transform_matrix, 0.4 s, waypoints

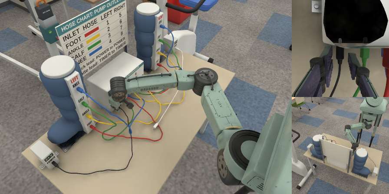R 825 -91 59, 29 -20 -94, 0 -98 21, 27. Base. Camera 323 381 913, 37 -54 -76, -81 -58 2
matrix: 0.958 -0.004 0.288 0.825 0.056 -0.978 -0.200 -0.091 0.283 0.208 -0.936 0.059; gripper: 0.027
base: 0.000 0.000 0.000

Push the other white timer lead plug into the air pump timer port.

matrix: 0.910 0.267 0.316 0.753 0.306 -0.948 -0.082 -0.089 0.278 0.172 -0.945 0.140
